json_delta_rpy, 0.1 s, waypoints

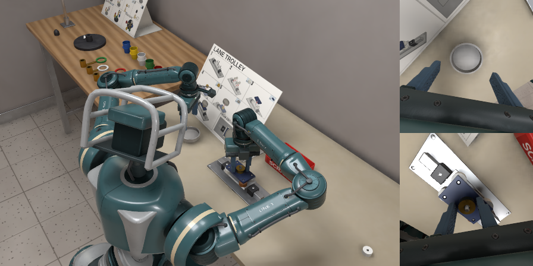R 393 -56 72, 0 -1 -100, 77 -64 0, 38. L 429 241 92, 0 1 -100, -91 -42 0, 94. Base. Camera -360 -650 1029, 52 55 -65, 73 -69 0

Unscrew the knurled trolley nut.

{"right": {"position": {"x": 0.4, "y": -0.7, "z": -0.2}, "rotation": {"roll": 0.0, "pitch": 0.0, "yaw": -34.5}}, "left": {"position": {"x": 0.0, "y": 0.0, "z": -0.7}, "rotation": {"roll": -0.3, "pitch": -0.1, "yaw": -0.2}}, "base": {"forward": 0.1, "left": -0.3, "turn_left": 0.0}}
